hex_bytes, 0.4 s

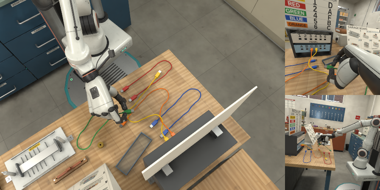R -104 878 309, 52 84 -15, 6 -21 -98, 1, tips 26 51 154, 26 81 157, 9 64 88, -14 61 79, -31 60 72. Base. Camera 955, -4 91 41, 100 4 0

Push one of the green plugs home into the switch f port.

9189AA8886137C0B28FFF800800800800800800800800800800800800800800800800800800
